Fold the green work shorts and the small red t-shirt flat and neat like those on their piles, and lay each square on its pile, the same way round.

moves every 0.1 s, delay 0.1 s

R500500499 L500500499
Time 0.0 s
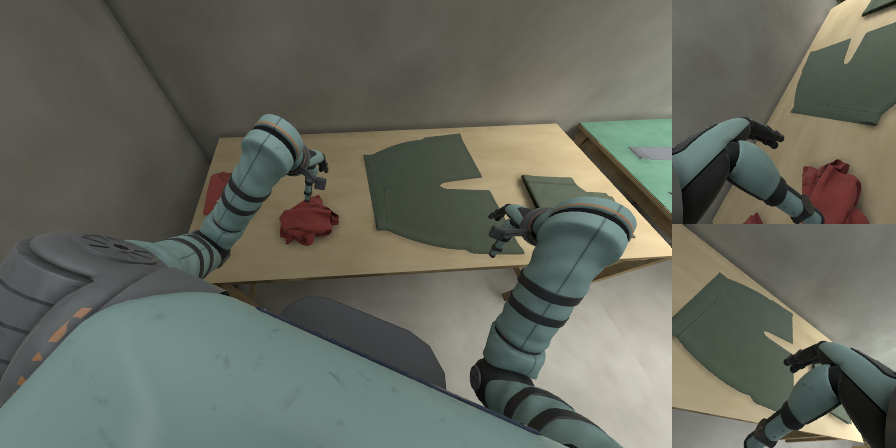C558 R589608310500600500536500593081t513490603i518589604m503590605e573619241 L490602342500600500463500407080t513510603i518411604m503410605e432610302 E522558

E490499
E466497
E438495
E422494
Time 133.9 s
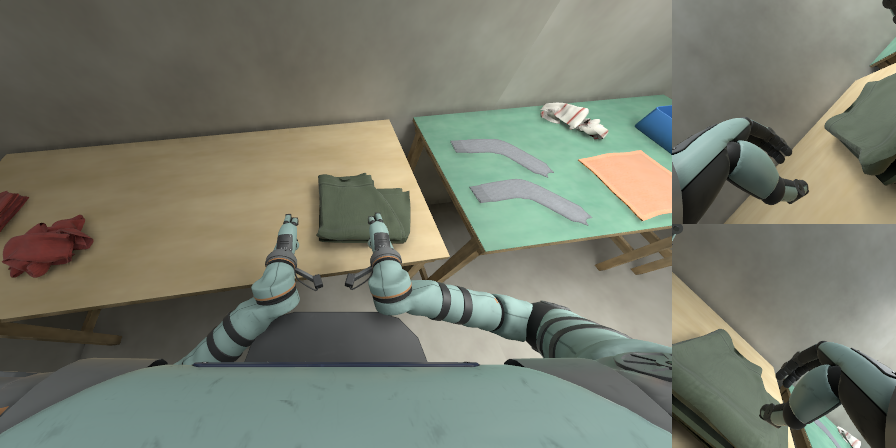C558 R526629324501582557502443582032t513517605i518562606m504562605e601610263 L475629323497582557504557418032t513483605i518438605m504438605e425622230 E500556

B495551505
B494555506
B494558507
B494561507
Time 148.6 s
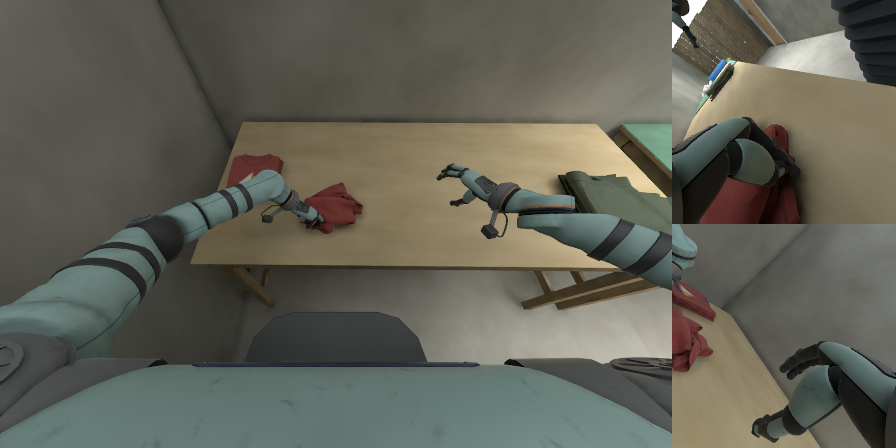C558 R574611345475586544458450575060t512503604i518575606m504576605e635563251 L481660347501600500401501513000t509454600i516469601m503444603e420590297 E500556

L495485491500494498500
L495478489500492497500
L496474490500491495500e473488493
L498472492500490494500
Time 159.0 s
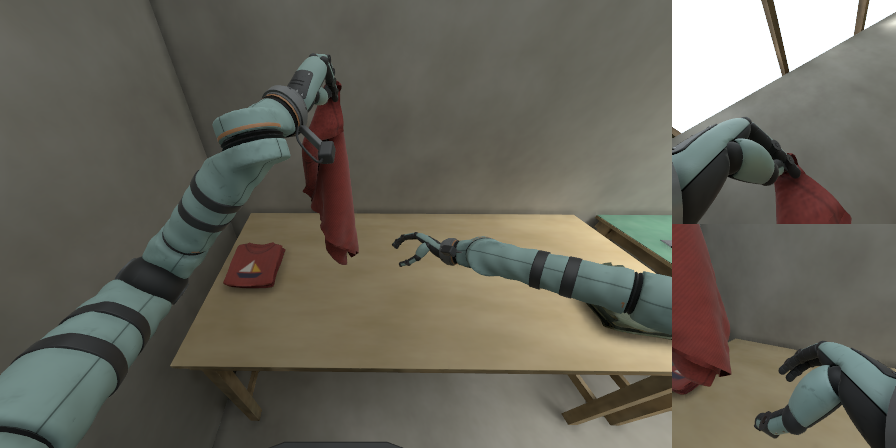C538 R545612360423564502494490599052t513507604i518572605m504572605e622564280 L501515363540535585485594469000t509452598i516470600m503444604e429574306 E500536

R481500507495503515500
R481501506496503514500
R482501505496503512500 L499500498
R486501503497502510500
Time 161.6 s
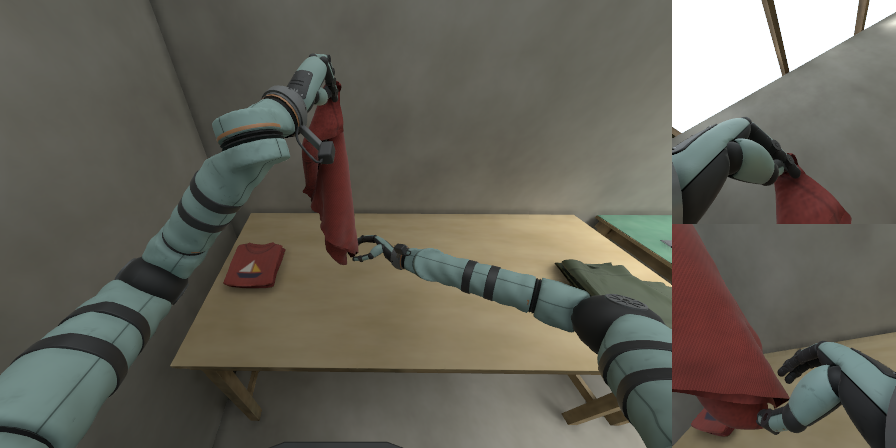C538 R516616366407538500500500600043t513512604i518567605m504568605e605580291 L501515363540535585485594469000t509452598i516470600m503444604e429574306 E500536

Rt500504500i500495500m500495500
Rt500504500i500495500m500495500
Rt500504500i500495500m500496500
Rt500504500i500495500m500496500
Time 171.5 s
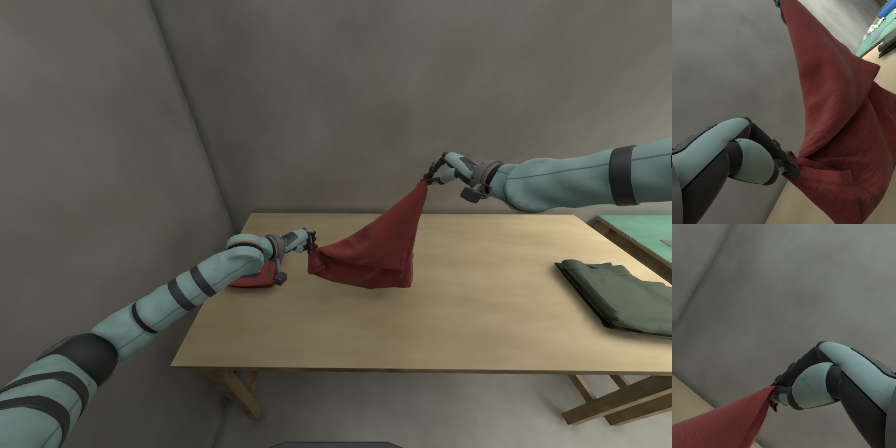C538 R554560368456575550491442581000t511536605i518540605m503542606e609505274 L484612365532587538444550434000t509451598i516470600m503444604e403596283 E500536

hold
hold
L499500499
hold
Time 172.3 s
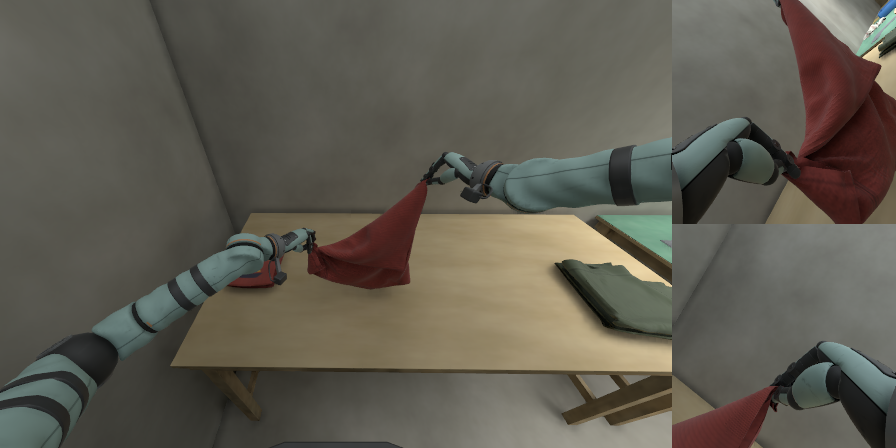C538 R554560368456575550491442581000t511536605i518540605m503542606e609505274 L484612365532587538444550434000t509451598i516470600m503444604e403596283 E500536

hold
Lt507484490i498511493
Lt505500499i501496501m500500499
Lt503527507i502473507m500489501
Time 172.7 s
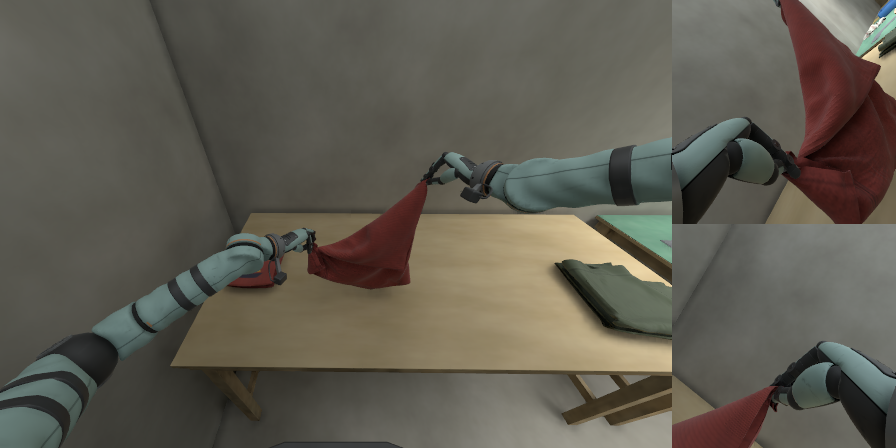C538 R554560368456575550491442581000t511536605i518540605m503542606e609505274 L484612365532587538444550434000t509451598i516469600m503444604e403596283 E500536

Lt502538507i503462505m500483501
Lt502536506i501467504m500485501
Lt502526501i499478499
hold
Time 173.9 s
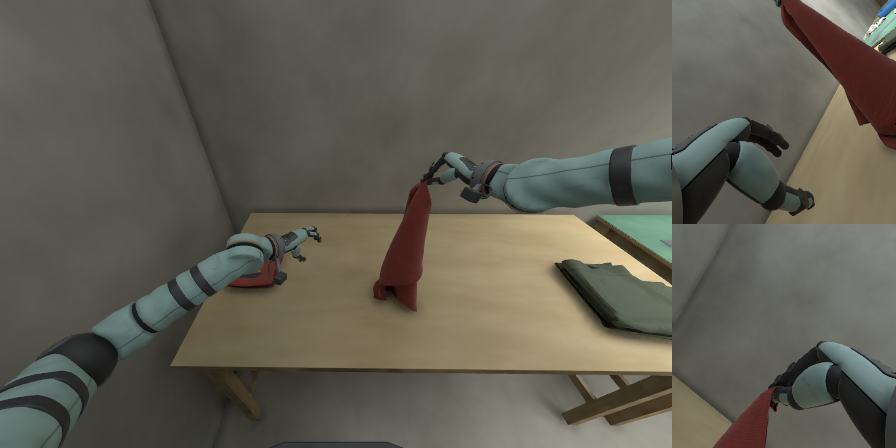C538 R554560368456575550491442581000t511536605i518540605m503542606e609505274 L484612365532587538444550434055t512494605i518427605m503426605e403596283 E500536

L492498497500499500500
L485496494500498500500
L478494491500497500500
L472492490500496499500
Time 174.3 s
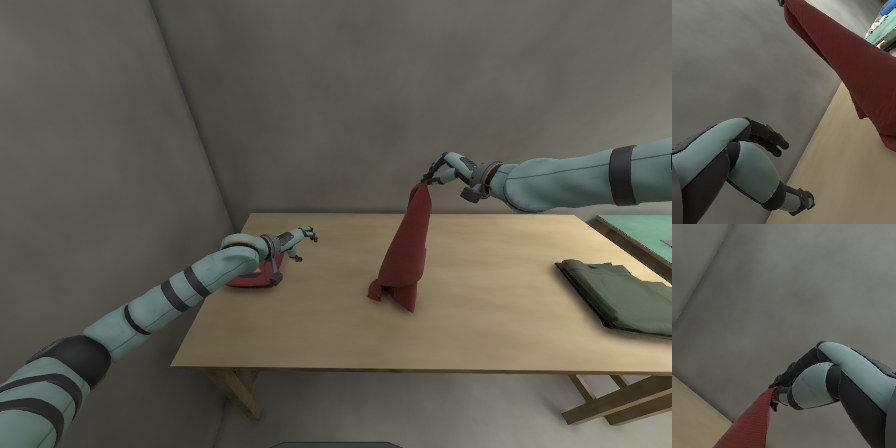C538 R554560368456575549491442581000t511536605i518540605m503542606e609505273 L480611364531587539445550433055t512494605i518427605m503426605e400595281 E500536

L469491488500495500500
L468491486500495500500
L468491485502496499500
L469490484503497498500
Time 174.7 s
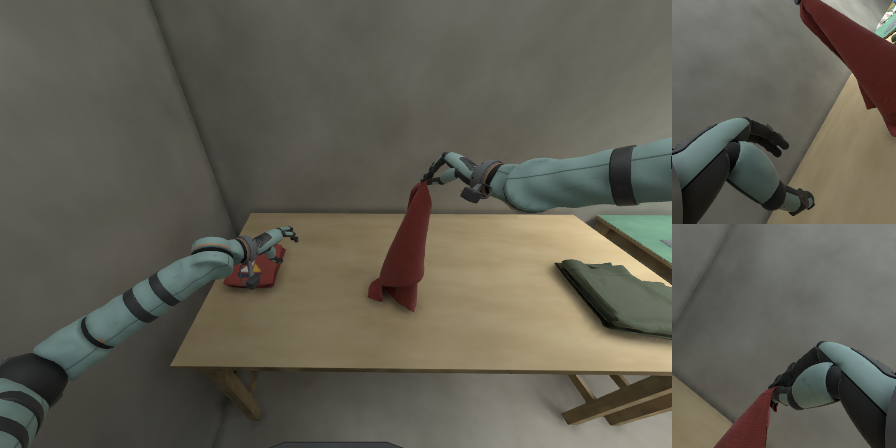C538 R554560368456575549491442581000t511536605i518540605m503542606e610505274 L467608359529587541450550429055t512494605i518427605m503426605e391593273 E500536

L469490483503497498500
L470491483502497498500
L472491483502497499500
L475492484503497499500
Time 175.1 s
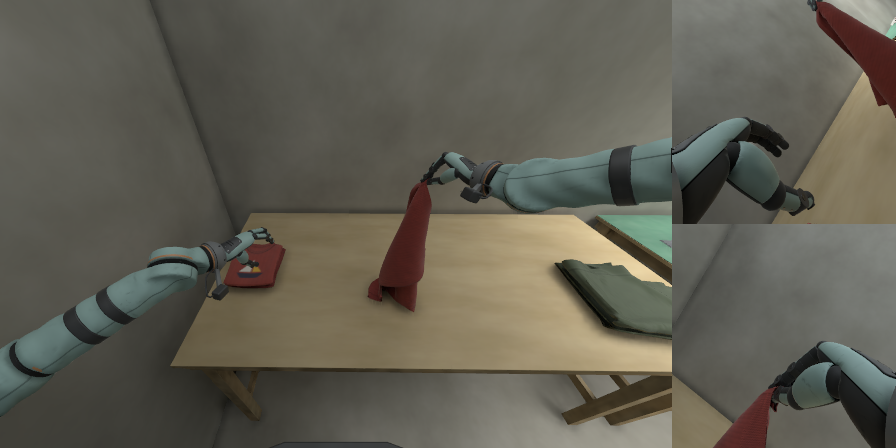C538 R554560368456575549491442581000t511536605i518540605m503542606e610506274 L453603352529584546455554429055t512494605i518427605m503426605e381588261 E500536

L481494487502498499500
L488496491501499499500
L494498495
R500500499
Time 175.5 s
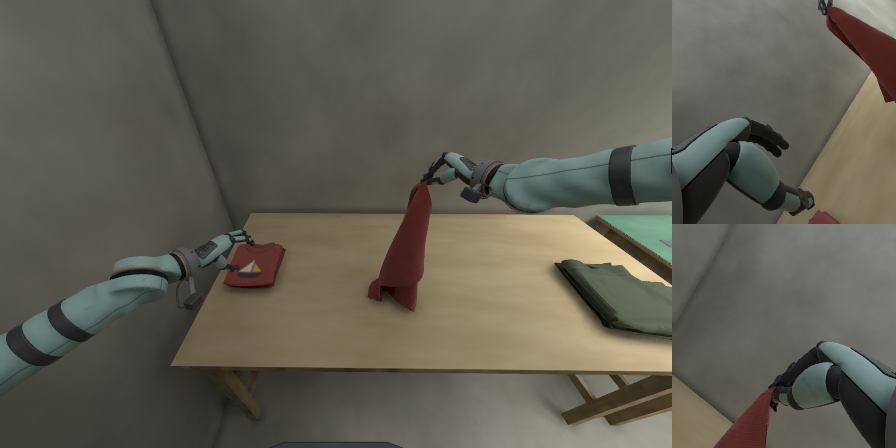C538 R554560368456575550491442581000t511536605i518540605m503542606e610506274 L444600346529582549458557429055t512494605i518427605m503426605e375584252 E500536

hold
hold
hold
hold
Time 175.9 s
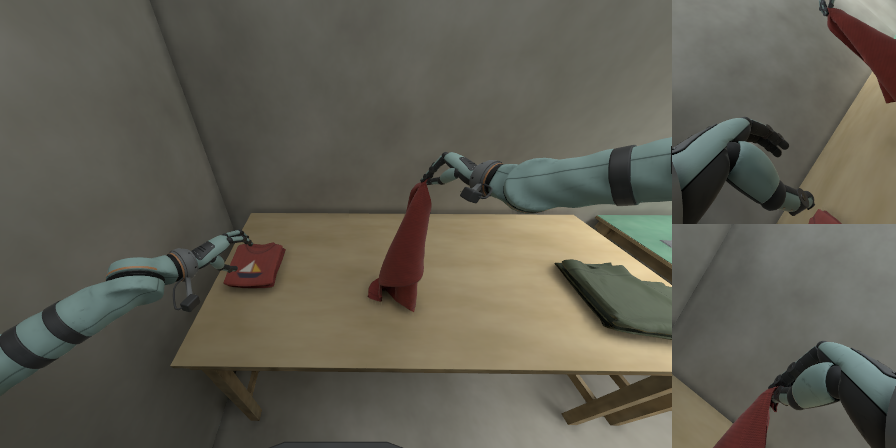C538 R554560368456575549491442581000t511536605i518540605m503542606e609505274 L444600346529582549458557429055t512494605i518427605m503426605e375583251 E500536

hold
hold
hold
hold
R500499499499499498500
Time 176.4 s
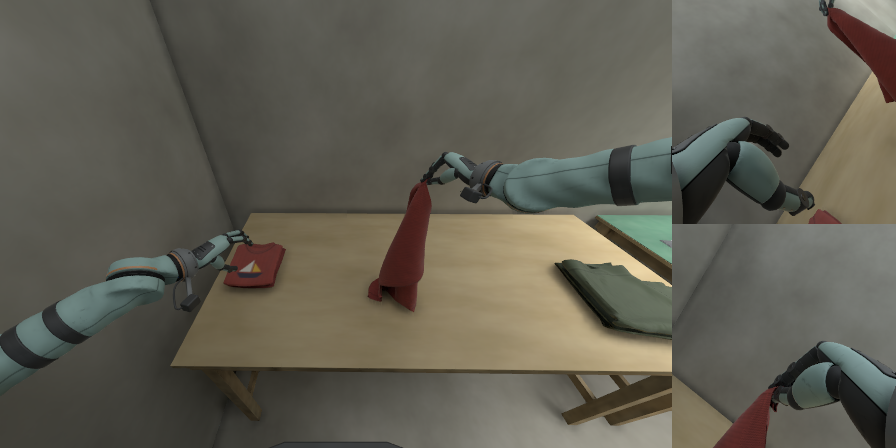C538 R554560368456575550491442581000t511536605i518540605m503542606e609505274 L444600346529582549458557429055t512494605i518427605m503426605e375583252 E500536

R500499499497497496500
R500499500496496495500
R499498502495495494500
R498497504493494493500
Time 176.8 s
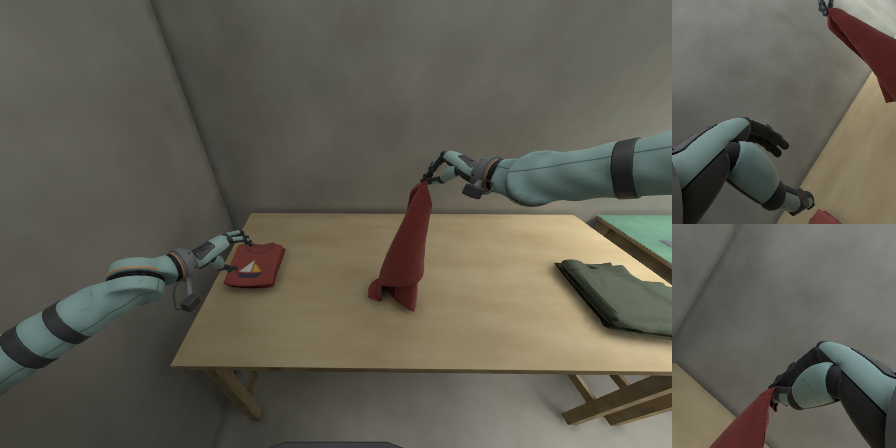C538 R554560368458579545485445582000t511536605i518540605m503542606e609505274 L444600346529582549458557429055t512494605i518427605m503426605e375583252 E500536

R498496505493493493500
R497494506493493493500
R498493507493493492500e499507508
R497492507493493492500e500510511
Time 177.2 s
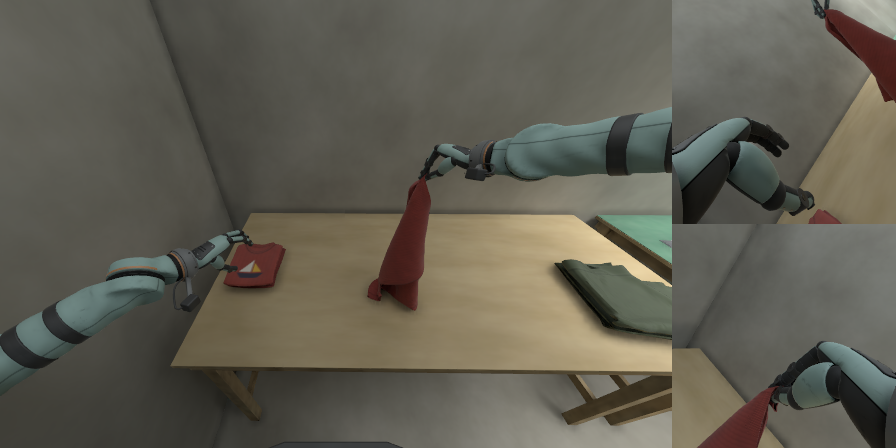C538 R553558370463587532471457585000t511536605i518540605m503542606e608505276 L444600346529582549458557429055t512494605i518427605m503426605e375583252 E500536

R497490508493494492500e497510513
R495484509494496493500e492504513
R493479509495499494500e488500512
R493476508497500495500e487497510
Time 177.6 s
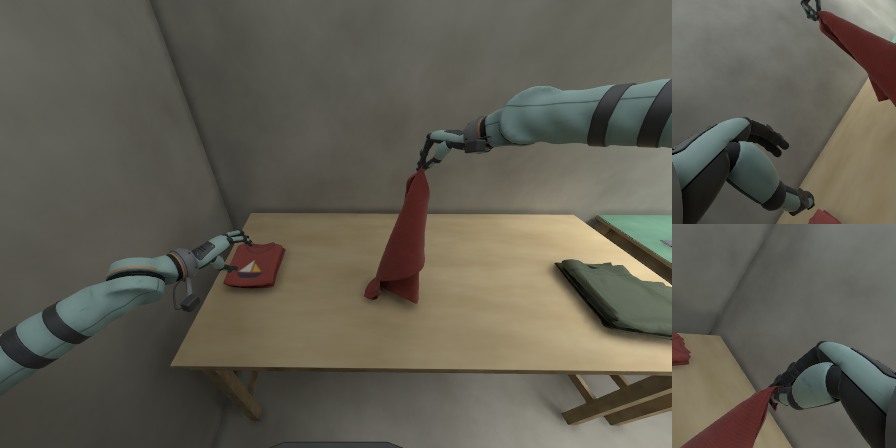C538 R552553374472594519459470586000t511536605i518540605m503542606e606509281 L444600346529582549458557429055t512494605i518427605m503426605e375583251 E500536

R494479506498500496500e489498508
R497486502
hold
hold
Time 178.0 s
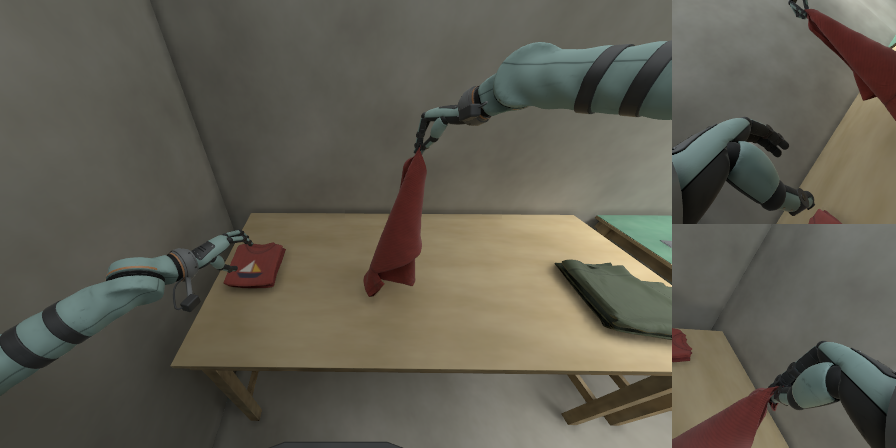C538 R549545377477596515458476587000t511536605i518540605m503542606e602508284 L444600346529582549458557429055t512494605i518427605m503426605e375583251 E500536

R501500499
hold
hold
Re505510504
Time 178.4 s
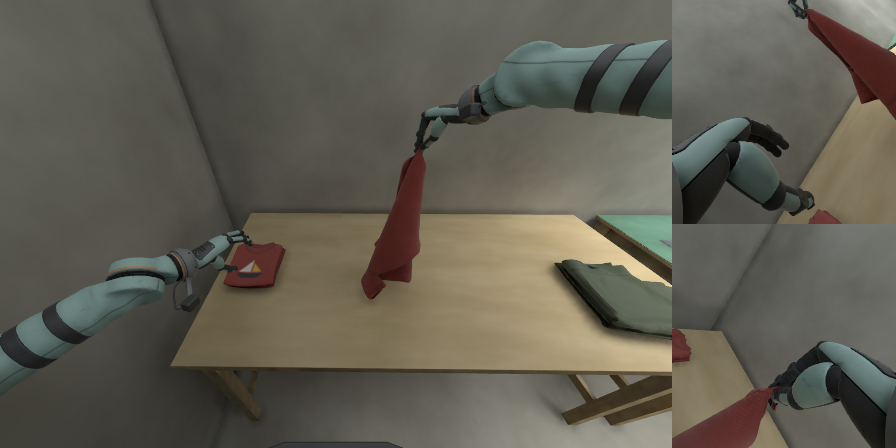C538 R549545377477596516458476587000t511536605i518540605m503542606e602508284 L444600346529582549458557429055t512494605i518427605m503426605e375583251 E500536

Re511521507
Re512525508
R501500499500500500500e510525509
Re508526509
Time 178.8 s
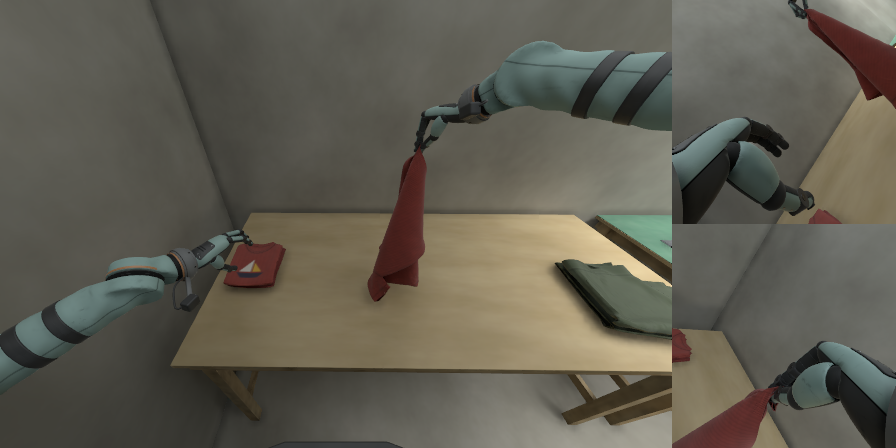C538 R549545377477596516458476587000t511536605i518540605m503542606e605515286 L444600346529582549458557429055t512494605i518427605m503426605e375583251 E500536

Re506528510
R499500498e504528510
Re502528510
Re499531512
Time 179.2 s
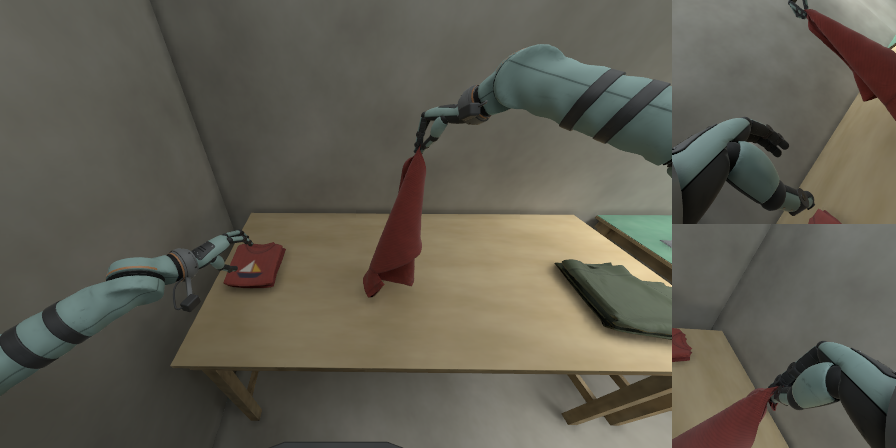C538 R549545377477596516458476588000t511536605i518540605m503542606e608527291 L444600346529582549458557429055t512494605i518427605m503426605e375583251 E500536

Re495532514
Re492530513
Re486543519
Re484538516
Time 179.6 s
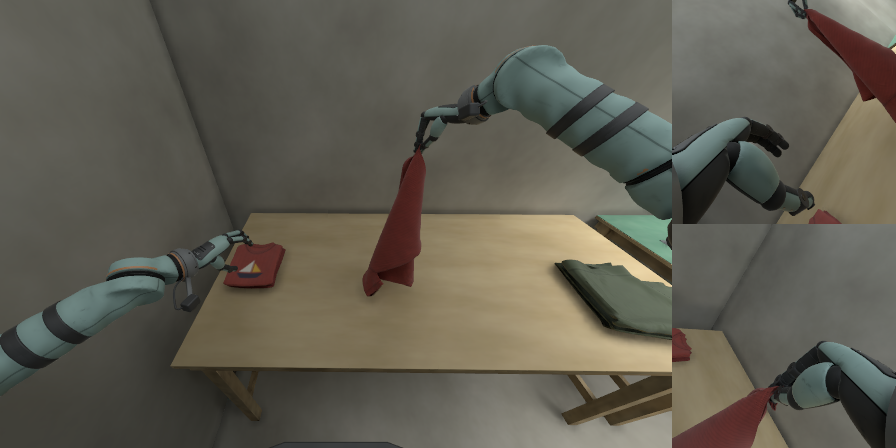C538 R549545377477596516458476587000t511536605i518540605m503542606e607540296 L444600346529582549458557429055t512494605i518427605m503426605e375583252 E500536

R500499499e481531514
Re476530514
Re479522511
hold
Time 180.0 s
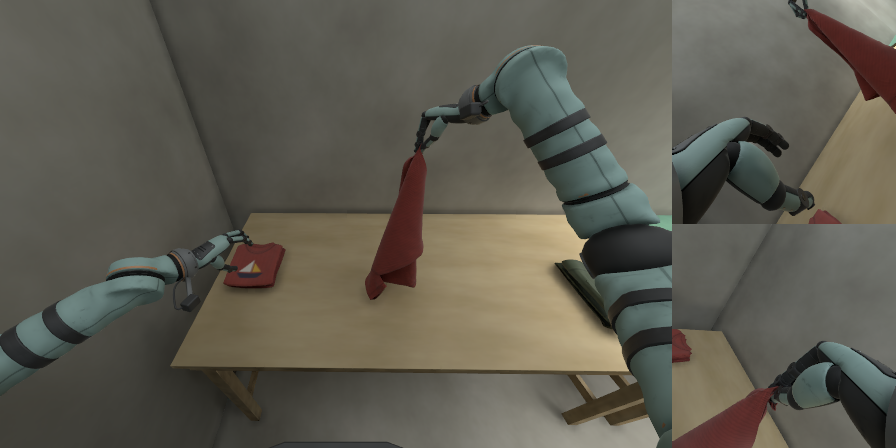C538 R550545377477596515458476587000t511536605i518540605m503542606e598556302 L444600346529582549458557429055t512494605i518427605m503426605e375583251 E500536

hold
hold
hold
hold
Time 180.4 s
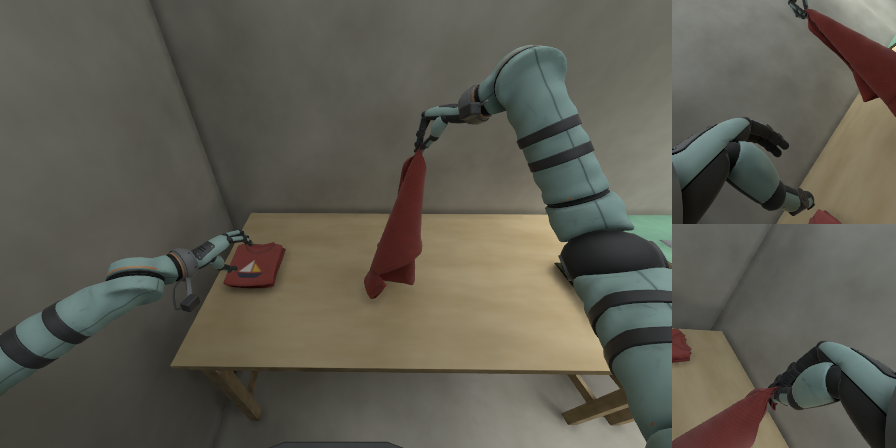C538 R549545377477596515458476588000t511536605i518540605m503542606e596558303 L444600346529582549458557429055t512494605i518427605m503426605e375583251 E500536

R500500499
hold
hold
hold
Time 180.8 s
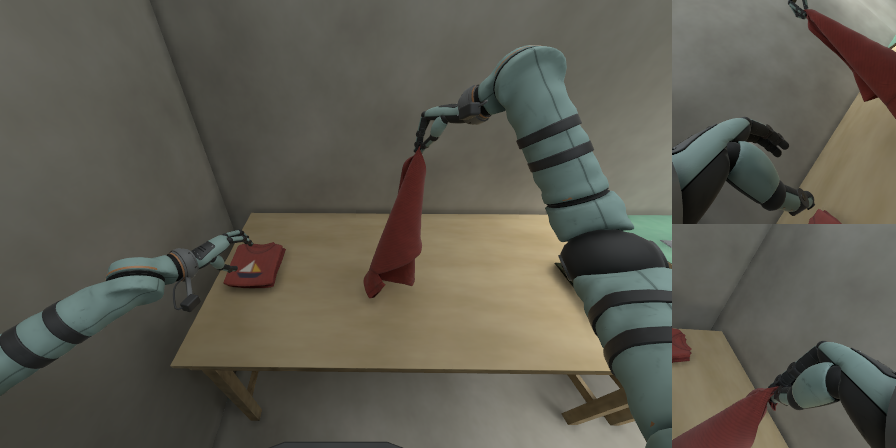C538 R549545377477596516458476587000t511536605i518540605m503542606e596558303 L444600346529582549458557429055t512494605i518427605m503426605e375583251 E500536

hold
hold
hold
hold
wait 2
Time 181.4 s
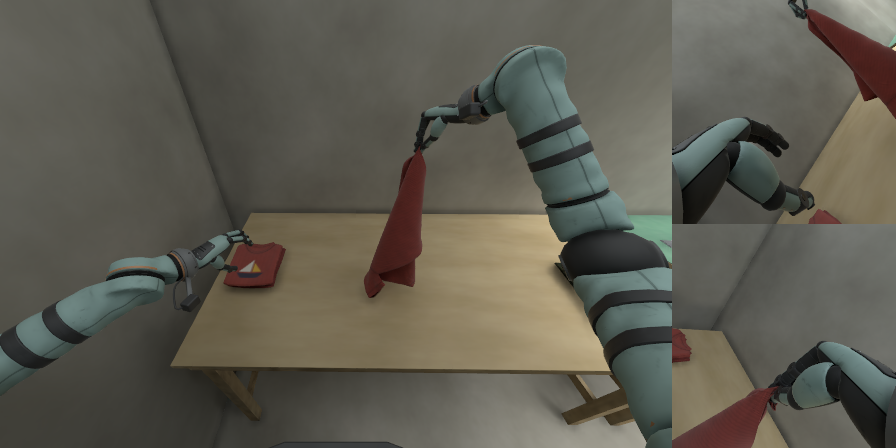C538 R549545377477596516458476587000t511536605i518540605m503542606e596558303 L444600346529582549458557429055t512494605i518427605m503426605e375583251 E500536

hold
hold
R499500497500497500500 L502501501499499499500
R496500496500494499500 L503501503497499497500
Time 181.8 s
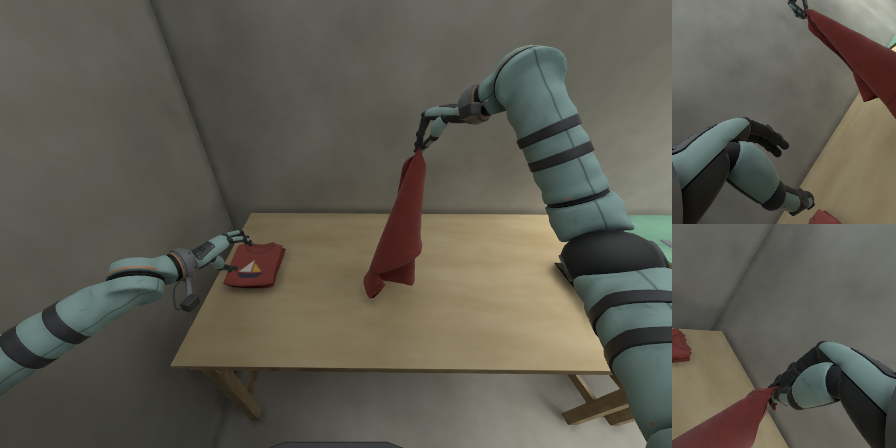C538 R549545377477596516458476587000t511536605i518540605m503542606e596558303 L444600346529582549458557429055t512494605i518427605m503426605e375583251 E500536

R494500496500492499500 L505501504496500495500
R493499495501490499500 L506501505495499493500
R492499493501489498500 L506502506494499492500
R491500493501488498500 L507502507494499492500
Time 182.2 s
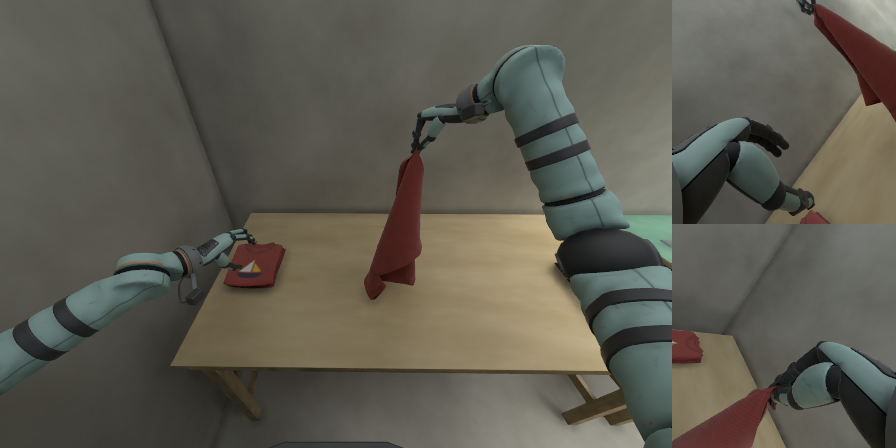C538 R547545376477596513447476582000t511536605i518540605m503542606e595558304 L446601348535583544464555425055t512494605i518427605m503426605e376584254 E500536

R490500493501487498500 L507502508494499492500
R490500493500486498500 L507502508493499492500
R491500494500486499500 L507502507493499493500
R491500494501487499500 L507503507493500493500
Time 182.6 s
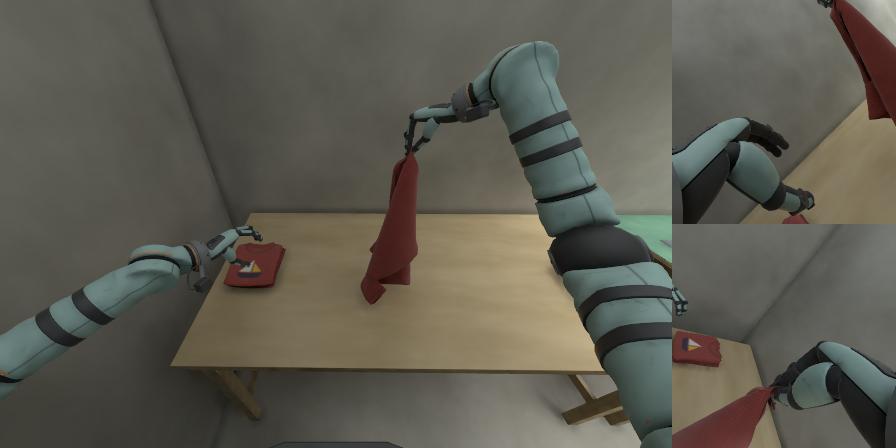C538 R543545373478597510432477569000t511536605i518540605m503542606e592557305 L449602352545582536472552419055t512494605i518427605m503426605e378585259 E500536

R491500493501487498500 L507502507494500492500
R491499493501487498500 L507502507494499492500
R490499493501487498500 L507503508493499492500
R490500493501488498500 L507503508493499492500
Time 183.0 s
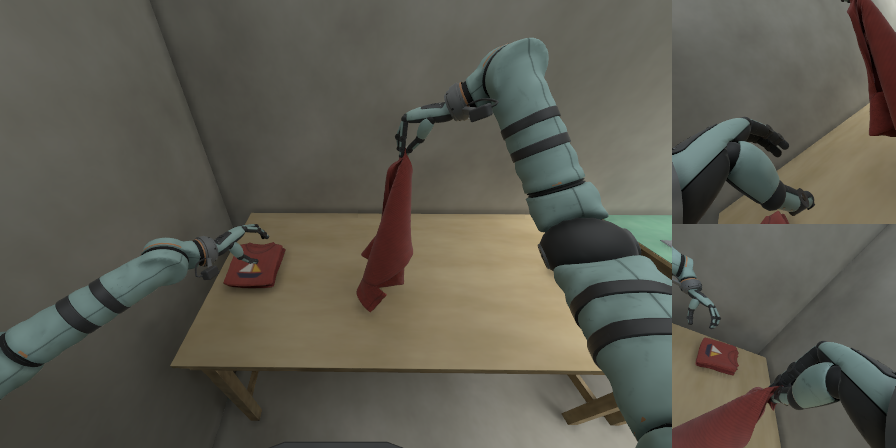C538 R538545370478597507418478554000t511536605i518540605m503542606e589555307 L453603355554579528478546414055t512494605i518427605m503426605e381585264 E500536

R491500494501488499500 L507502507494499492500
R491500494500487499500 L507502507494499492500
R491500493500487498500 L507502507493499492500
R491499493501487498500 L507503507493499492500
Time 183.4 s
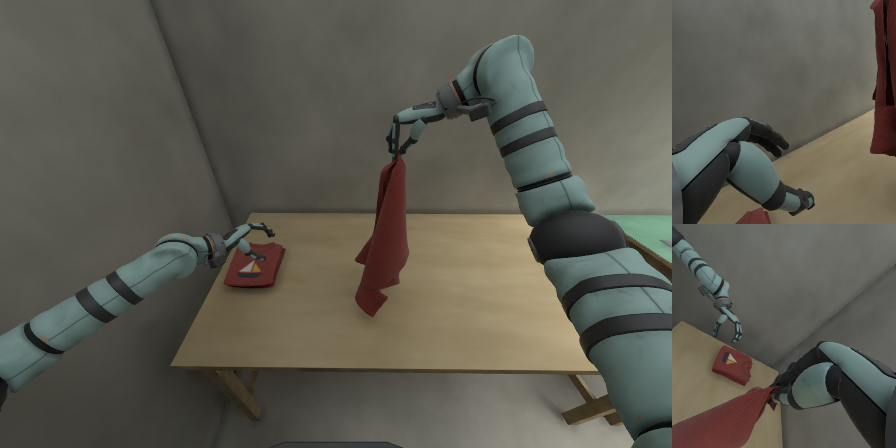C538 R534545368479598503409480536000t510536604i518539605m503542606e584553308 L456604359563574521485539409055t512494605i518427605m503426605e383586268 E500536

R490500493501487498500 L507503507494499493500e509507508
R490500493501487498500 L507503508494499493500
R491500493501487498500 L507503508493499492500
R491499493501487499500 L507502507493499492500
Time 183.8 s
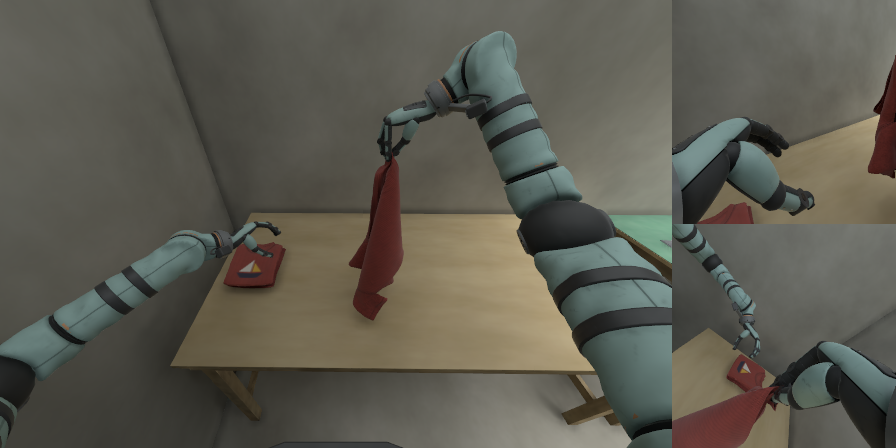C538 R530545365482598501403482517000t510536604i518539605m503542606e580550310 L459605363572568514490531405055t512494605i518427605m503426605e387588272 E500536

R491500493500487499500 L507502507494499492500
R490500493501487498500 L507503507494499492500
R490500494501487498500 L507503507493499492500
R490499493501487498500 L507503507493499492500
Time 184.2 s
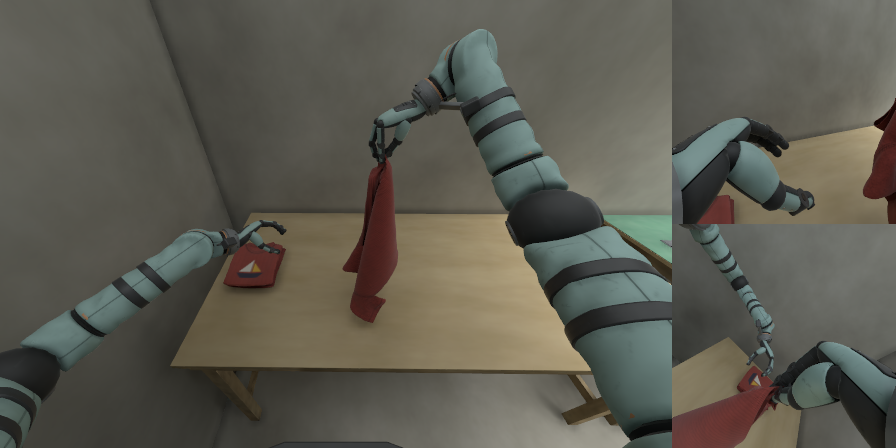C538 R526545363485599499401485497000t510537604i518539604m503542606e574546311 L463606366580560508494521402055t512494605i518427605m503426605e391590275 E500536

R491499493501487498500 L507503507493499493500
R491500493501488498500 L507503507494499493500
R491500493501489498500 L507503507494499493500
R492500494500489498500 L507503506494499493500
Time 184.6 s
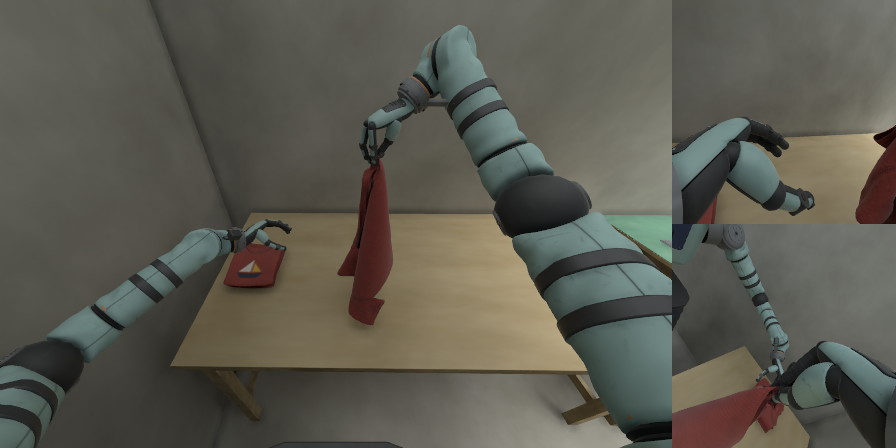C538 R521545360488599497403488477000t510537604i518539604m503542606e568541311 L466607370586550503497511401055t512494605i518427605m503426605e396593279 E500536

R494500495500491499500 L505502504496499494500
R496499495501494500500 L504501503497499496500
R498499497501496500500
R500500498
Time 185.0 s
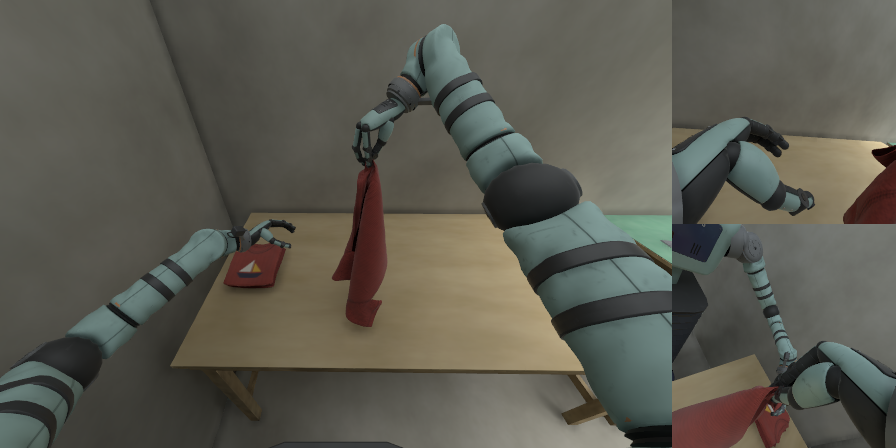C538 R518545358490599496407489464000t510537604i518539604m503542606e563538311 L469608372591542501499504400055t512494605i518427605m503426605e400594281 E500536

hold
hold
hold
hold
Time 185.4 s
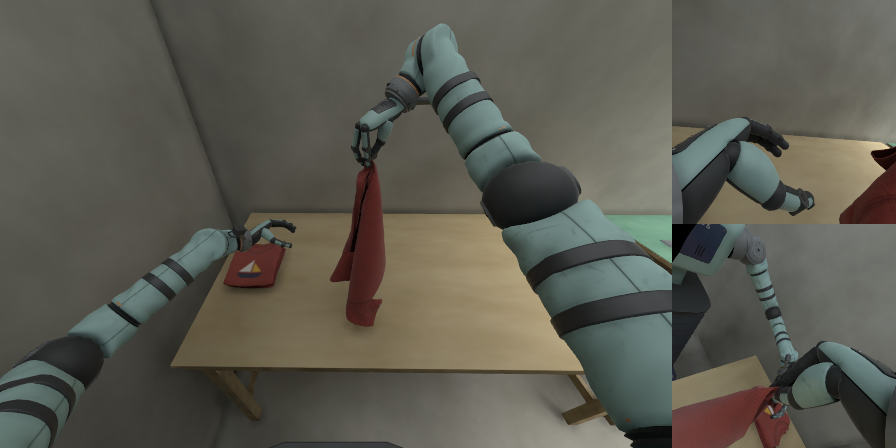C538 R518545358490599496408489463000t510537604i518539604m503542606e562537311 L469608372591542501499504400055t512494605i518427605m503426605e399594281 E500536

hold
hold
hold
hold
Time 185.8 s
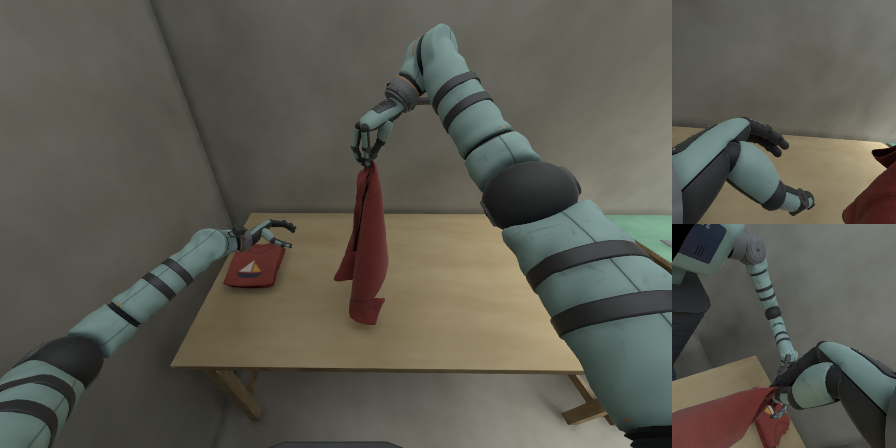C538 R518545358490599496408489463000t510537604i518539604m503542606e562537311 L469608372591542501499504400055t512494605i518427605m503426605e399594281 E500536

hold
hold
hold
hold
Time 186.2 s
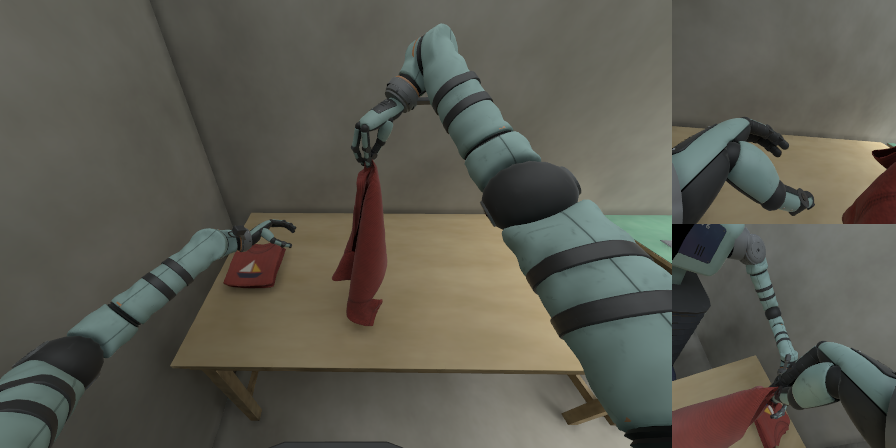C538 R518545358490599496408489463000t510537604i518539604m503542606e562537311 L469608372591542501499504400055t512494605i518427605m503426605e399594281 E500536

hold
hold
hold
hold
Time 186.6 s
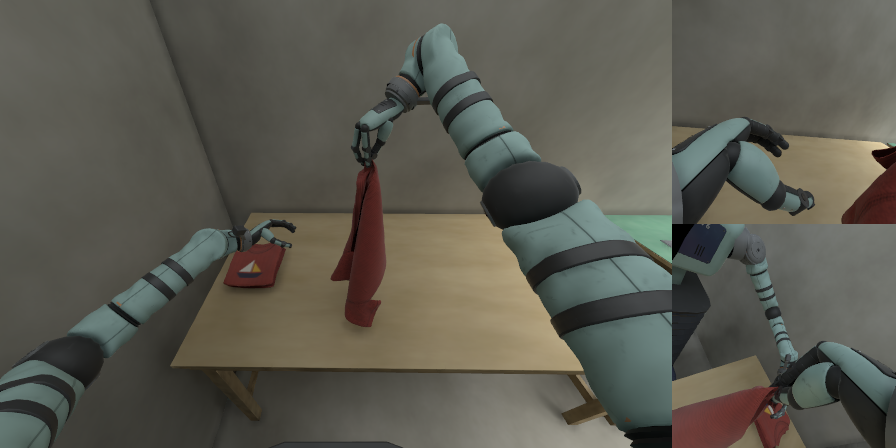C538 R518545358490599496408489463000t510537604i518539604m503542606e562537311 L469608372591542501499504400055t512494605i518427605m503426605e399594281 E500536

hold
hold
hold
hold
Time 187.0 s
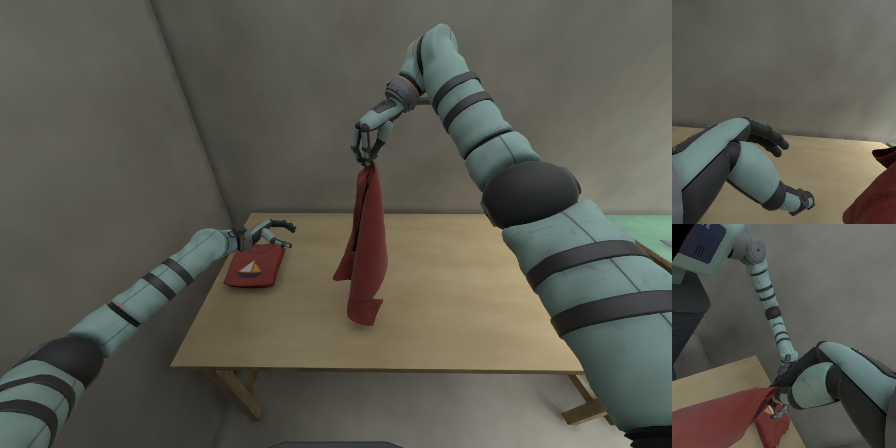C538 R518545358490599496408489463000t510537604i518539604m503542606e562537311 L469608372591542501499504400055t512494605i518427605m503426605e399594281 E500536

hold
hold
hold
hold
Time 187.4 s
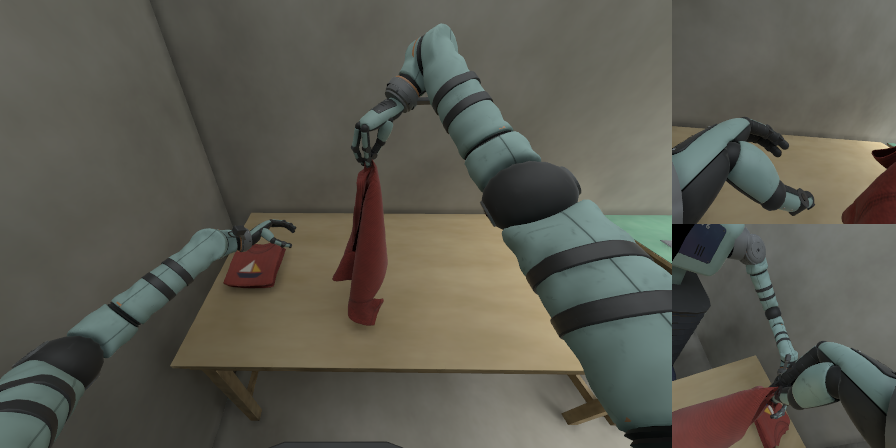C538 R518545358490599496408489463000t510537604i518539604m503542606e562537311 L469608372591542501499504400055t512494605i518427605m503426605e399594281 E500536

hold
hold
hold
R501500497 L505499499501502499500t500495500i500504500m500505500
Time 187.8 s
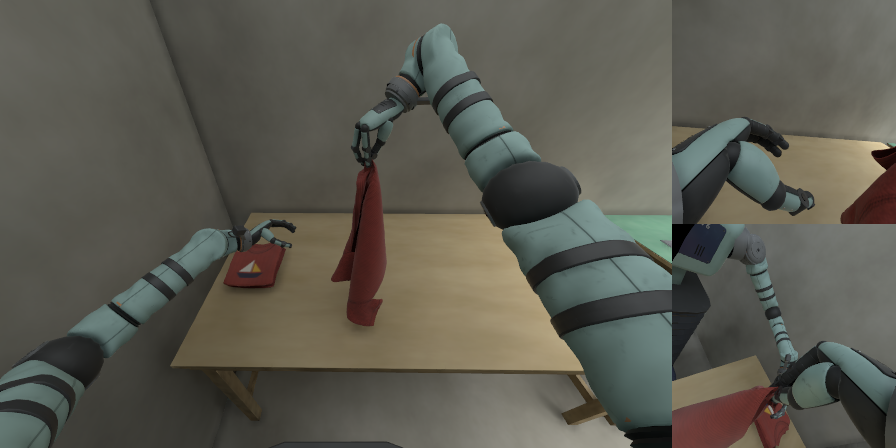C538 R518545358490599496408489463000t510537604i518539604m503542606e562537311 L469608372591542501499504400055t512494605i518427605m503426605e399594281 E500536

R501500495 L510498498503504498500i500505500
R501500494 L515497498504505496500t500495500i500505500m500505500
R501500494 L518496498505507495500t500496500i500505500m500505500
R500500493 L521496498506508495500t500496500i500504500m500504500
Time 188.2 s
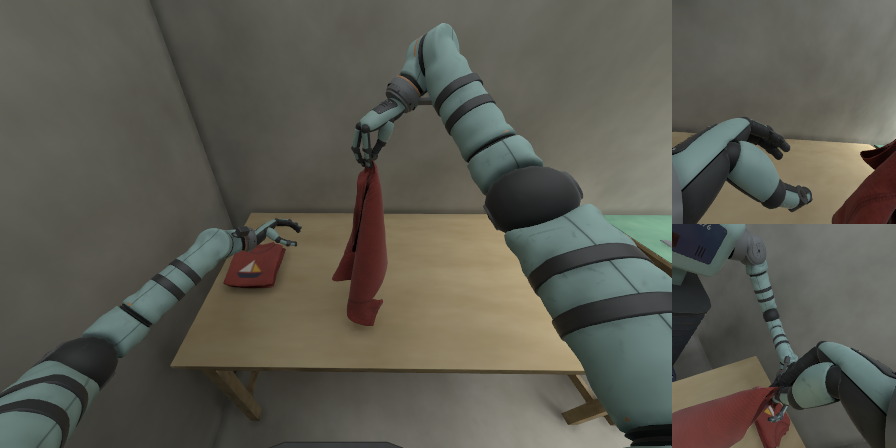C538 R518545357490599496408489463000t510537604i518539604m503542606e564539311 L474606372592538497493508401045t513490605i518432605m503431605e403597282 E500536

R500500492 L523495498506509495500t501492499i500506499m500503499
R500500491 L523495498506509495500t500499500i500502500m500502500
R501500491 L523495498506509494500t500495500i500504500m500503500
R501500492 L523495498506509494500t500502500i500499500m500500501
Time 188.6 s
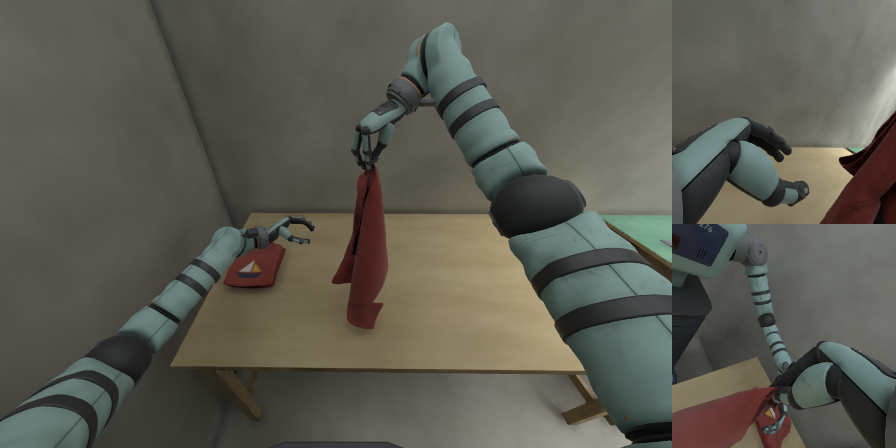C538 R518545354490599496408490463000t510537604i518539604m503542606e567542311 L484604371594531487481519404036t513485604i518436605m503435605e413601285 E500536

R500500492 L523495498506509495500
R500500492 L523495498506509495500t500502500i500498500m500499500
R500500492 L523495498506508494500
R500500492 L522495498505508495500
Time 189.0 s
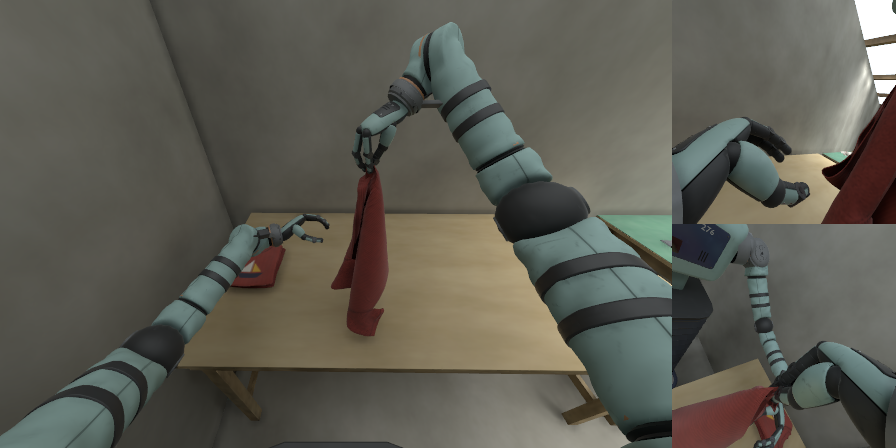C538 R518545351490599496408490463000t510537604i518539604m503542606e570544311 L494602371594525476469530410037t513486604i518436605m503435606e424602290 E500536

R500500492 L520496498505508496500
R500500494 L515496498504506496500
R500500496 L511497498503504497500
L506498499
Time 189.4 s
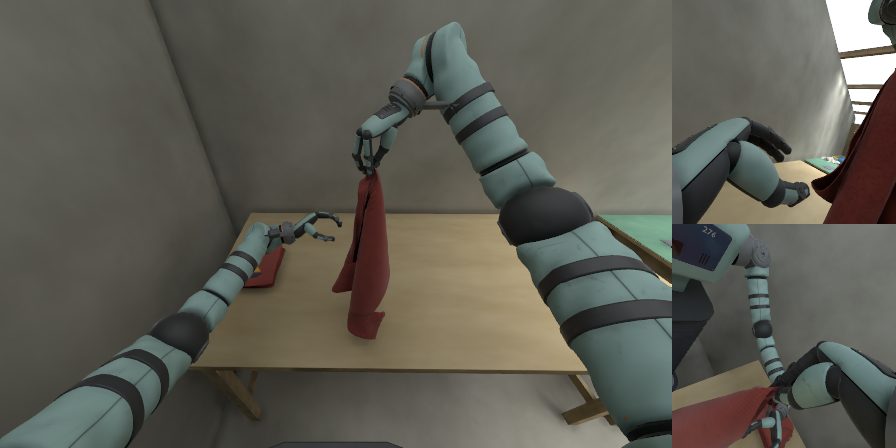C538 R518545349490599496408489463000t510537604i518539604m503542606e572546311 L502600370592520468462538415037t513486604i518436605m503435605e434599294 E500536

hold
hold
hold
hold
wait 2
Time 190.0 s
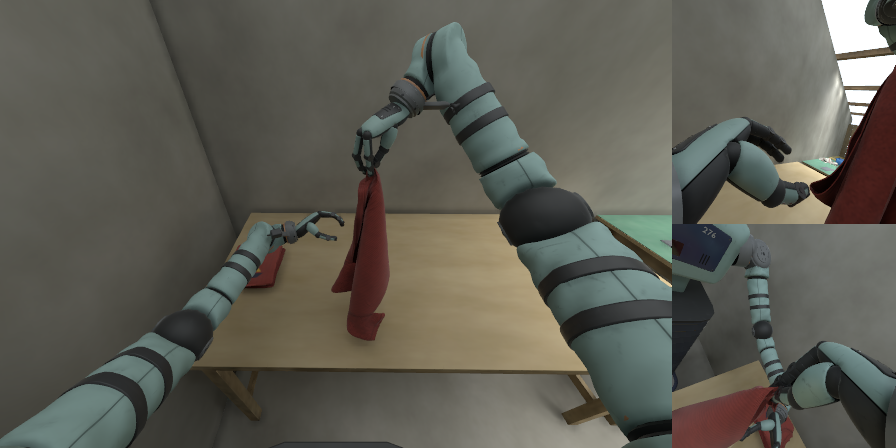C538 R518545348490599496408489463000t510537604i518539604m503542606e572546311 L503599370592520467462539416037t513486604i518436605m503435605e436598295 E500536

hold
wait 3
L503501497
L507502495
L512503494
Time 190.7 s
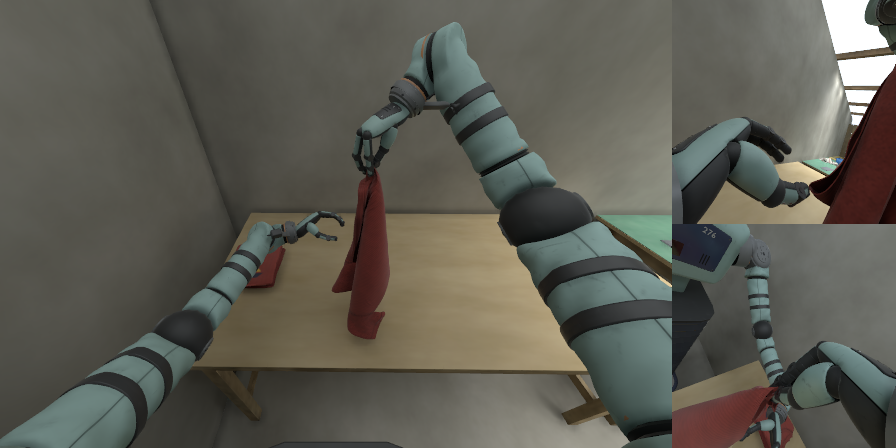C538 R518545348490599496408489463000t510537604i518539604m503542606e572546311 L503600370592520467462539416037t513486604i518436605m503435605e436599295 E500536

L515504493
L516505492
L517505491
L516505492
